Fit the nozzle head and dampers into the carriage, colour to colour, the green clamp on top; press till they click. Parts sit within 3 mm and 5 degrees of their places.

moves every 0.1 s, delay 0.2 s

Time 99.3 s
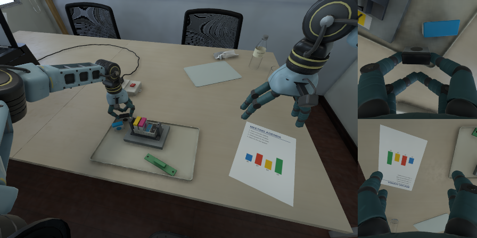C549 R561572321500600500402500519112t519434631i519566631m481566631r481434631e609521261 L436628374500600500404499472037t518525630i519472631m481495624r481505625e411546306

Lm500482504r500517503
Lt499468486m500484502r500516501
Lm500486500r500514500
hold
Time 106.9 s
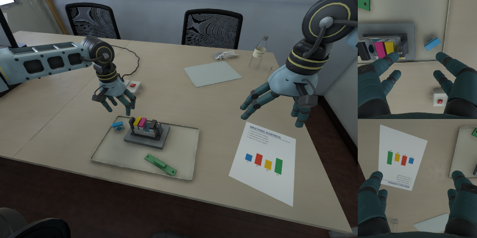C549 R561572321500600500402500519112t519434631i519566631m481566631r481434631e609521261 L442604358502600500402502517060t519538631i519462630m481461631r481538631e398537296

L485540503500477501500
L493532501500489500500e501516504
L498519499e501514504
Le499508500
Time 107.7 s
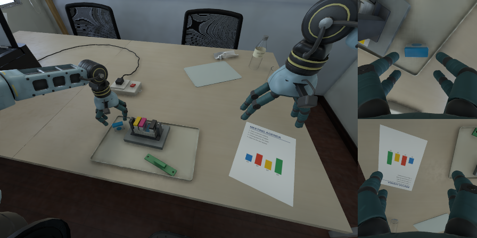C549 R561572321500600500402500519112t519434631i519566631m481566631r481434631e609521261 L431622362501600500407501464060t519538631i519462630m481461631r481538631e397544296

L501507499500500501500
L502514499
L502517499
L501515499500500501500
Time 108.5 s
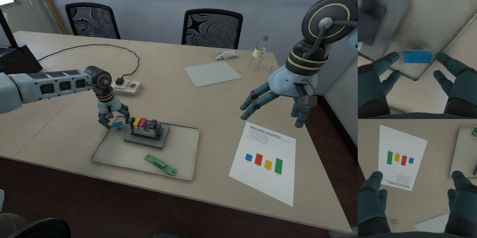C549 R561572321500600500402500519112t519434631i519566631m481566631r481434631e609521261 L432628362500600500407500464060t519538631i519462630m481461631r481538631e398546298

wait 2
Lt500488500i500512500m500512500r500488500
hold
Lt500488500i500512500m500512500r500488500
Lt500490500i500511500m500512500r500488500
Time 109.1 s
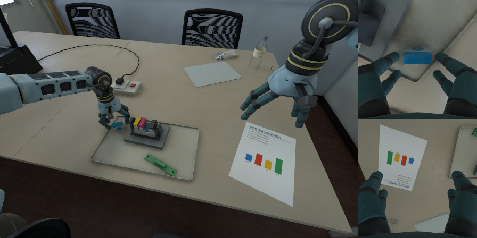C549 R561572321500600500402500519112t519434631i519566631m481566631r481434631e609521261 L432628362499600500407500464055t519535631i519464631m481464631r481536631e398546298

Lt500489497i500518495m500516495r500483495
Lt500477491i500536485m500531486r500469485
Lt500468484i500548472m500538475r500462475
Lm500528481r500473481
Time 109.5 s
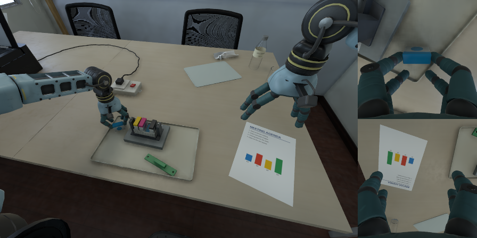C549 R561572321500600500402500519112t519434631i519566631m481566631r481434631e609521261 L432628362500600500407500464039t519527632i519471631m481480630r481520630e398546298

Lt500466484i500551469m500524484r500476484
hold
hold
Lt499468488m500486506r500514506
Lm500482506r500518506
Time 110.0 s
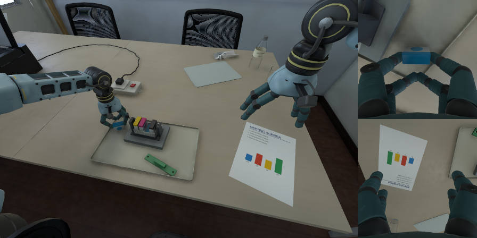C549 R561572321500600500402500519112t519434631i519566631m481566631r481434631e609521261 L432628362500600500407500464037t519525630i519472631m481495624r481505624e398546298

Lt500468487m500482506r500518506
Lt500467486m500482503r500518504
Lm500484501r500517502
Lm500486500r500514500
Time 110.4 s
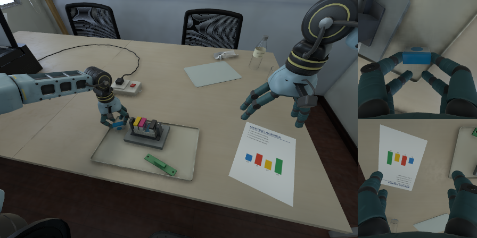C549 R561572321500600500402500519112t519434631i519566631m481566631r481434631e609521261 L432628362500600500407500464037t518525631i519472631m481481630r481518629e398546298

hold
Li500550470
hold
hold
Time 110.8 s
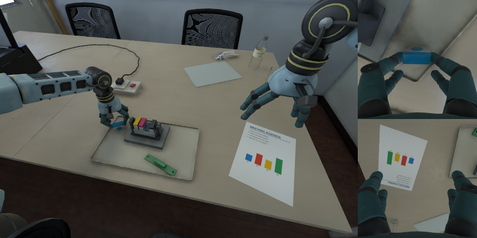C549 R561572321500600500402500519112t519434631i519566631m481566631r481434631e609521261 L432628362500600500407500464037t518525631i519472631m481465631r481535631e398546298

L506482498500507500500
L512465496500516500500
L522450492500532500500
L529446489500546500500
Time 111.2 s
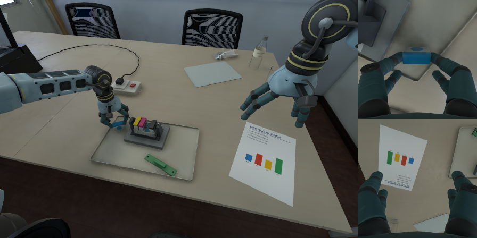C549 R561572321500600500402500519112t519434631i519566631m481566631r481434631e609521261 L433625362500600500405500468037t518525631i519472631m481463631r481537631e398546297

L533447488500557500500e506482502
L536449487500561500500e509481504
L538452487499562500500
L540454486499562501500
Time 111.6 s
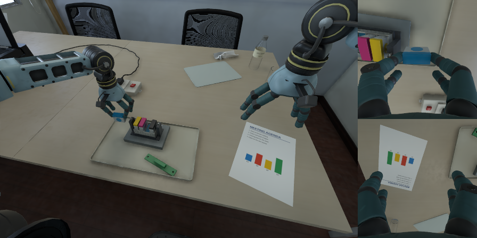C549 R561572321500600500402500519112t519434631i519566631m481566631r481434631e609521261 L442608359500600501402500521037t518525631i519472631m481463631r481537631e398541296

L541458486499562501500
L543463484500562500500
L545472484499561500500
L546486483499560500500e523492513
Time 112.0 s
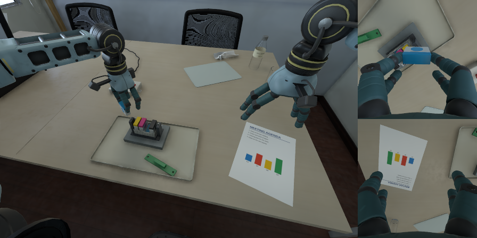C549 R561573321500600500402500519112t519434631i519566631m481566631r481434631e609521261 L456593354499600500442499582037t518525631i519472631m481463631r481537631e402535298

L540515485499552500500e521501514
L532541489500542499500
L518557493500526499500
L508558496500513499500
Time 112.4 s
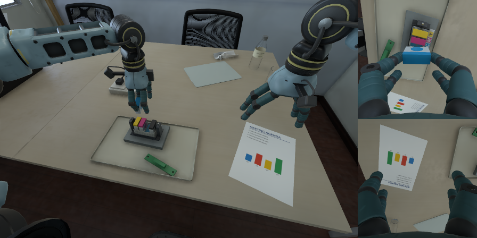C549 R561573321500600500402500519112t519434631i519566631m481566631r481434631e609521261 L470590349499600500506500600037t518525631i519472631m481463631r481537631e409532303

L501549498
L499537499
L499521499
hold
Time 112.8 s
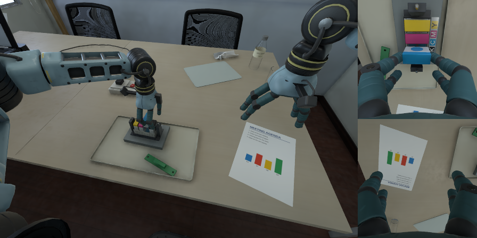C549 R561573321500600500402500519112t519434631i519566631m481566631r481434631e609521261 L474609348499600500524500597037t518525631i519472631m481463631r481537631e412539306

hold
L499500499
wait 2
L499501500
L498502500
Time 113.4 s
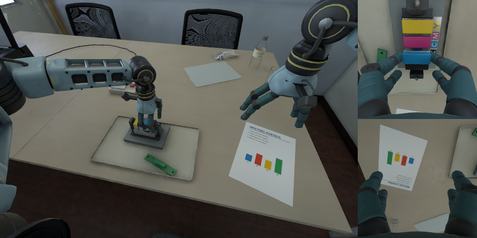C549 R561573321500600500402500519112t519434631i519566631m481566631r481434631e609521261 L474613348500600500523500597037t518525631i519472631m481463631r481537631e412541306

L498504500
L499506499
L500507499
L500507499
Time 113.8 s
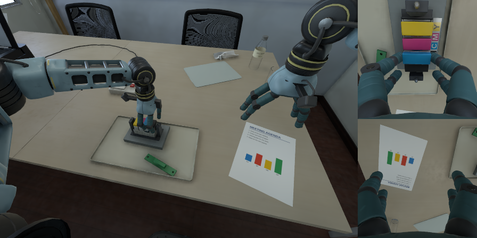C549 R561573321500600500402500519112t519434631i519566631m481566631r481434631e609521261 L473614348500600500523500597037t518525631i519472631m481463631r481537631e411542306

L500508499
L499510499
L498512499
L497514500
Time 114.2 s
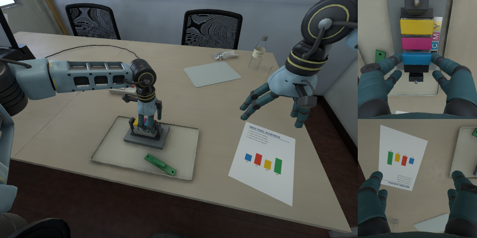C548 R561573321500600500402500519112t519434631i519566631m481566631r481434631e609521262 L473615349499600500523500597037t518525631i519472631m481463631r481537631e411542307

L496515500
L496517500
L498501501500500500500
L496499501499500499500
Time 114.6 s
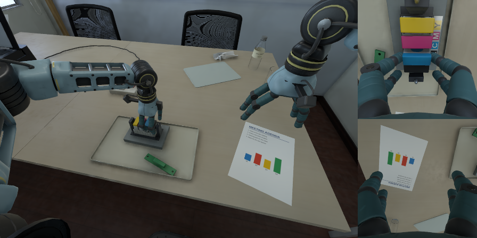C548 R561573321500600500402500519112t519434631i519566631m481566631r481434631e608522263 L474616349499600501523499597036t518525631i519473631m481463631r481537631e412543308

L496494501500500499500
L498497499
hold
hold
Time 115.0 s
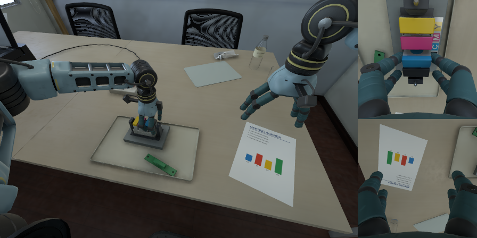C549 R561573321500600500402500519112t519434631i519566631m481566631r481434631e609521261 L474616348499600500523500597037t518525631i519472631m481463631r481537631e412543307

hold
L497499499499500496500
L496498499498500492500
L496496499498500489500
L496496499497501488500
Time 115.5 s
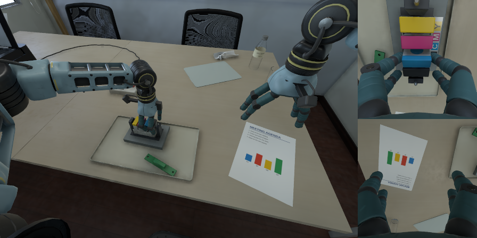C549 R561573321500600500402500519112t519434631i519566631m481566631r481434631e609521261 L473616348500600500523500597037t518525631i519473631m481463631r481537631e411543307

L496495499497501489500
L496495500497501489500
R500500499 L497495500498500490500
L498495500498500491500
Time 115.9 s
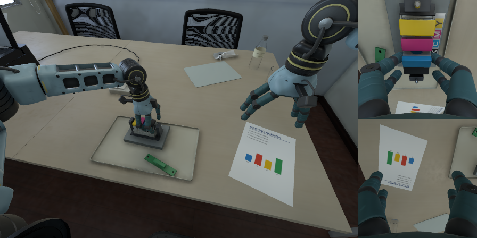C549 R561573321500600500402500519112t519434631i519566631m481566631r481434631e609521261 L473615348513599497523500597037t518525631i519473631m481463631r481537631e406545304

L498496499
hold
hold
hold
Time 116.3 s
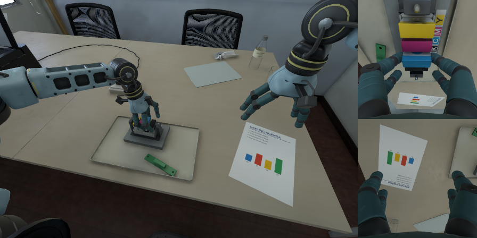C549 R561573321500600500402500519112t519434631i519566631m481566631r481434631e609521261 L472613349524597494523500597037t518525631i519473631m481463631r481537631e403546301

hold
hold
L500500499
L501500498
hold
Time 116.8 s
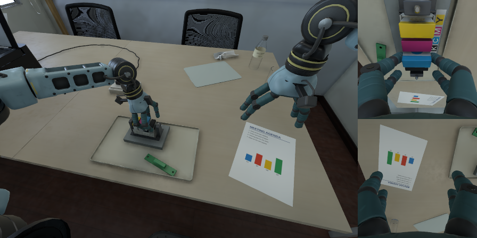C549 R561573321500600500402500519112t519434631i519566631m481566631r481434631e609521261 L472613348524597494523500597037t518525631i519473631m481463631r481537631e402546301

hold
hold
L499500499499500496500
L499500500499501494500
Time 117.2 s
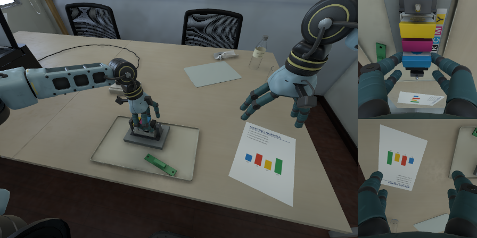C549 R561573321500600500402500519112t519434631i519566631m481566631r481434631e609521261 L472613348524597494523500597037t518525631i519473631m481463631r481537631e402546301

L499501500499501494500
hold
L500501499
hold
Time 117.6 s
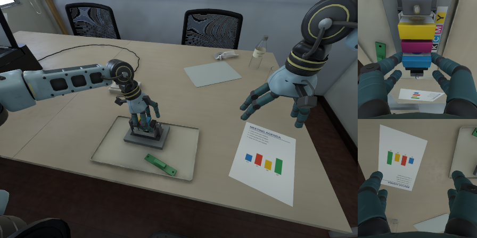C549 R561573321500600500402500519112t519434631i519566631m481566631r481434631e609521261 L472613348530595493524500597037t518525631i519473631m481463631r481537631e401547300

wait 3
L500500498
hold
L500502498
L500502499
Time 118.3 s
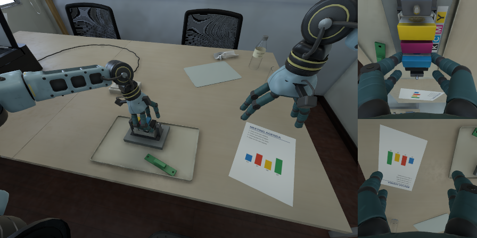C549 R561573321500600500402500519112t519434631i519566631m481566631r481434631e609521261 L472614348530595493524500597037t518525631i519473631m481463631r481537631e401548300

L500503499
L500503499
L500503499
L500504499
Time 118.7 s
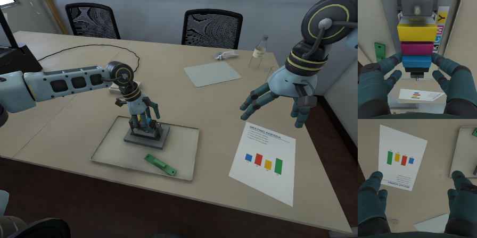C549 R561573321500600500402500519112t519434631i519566631m481566631r481434631e609521261 L472615348530595493524500597037t518525631i519473631m481463631r481537631e401548300

hold
L499499499
hold
hold
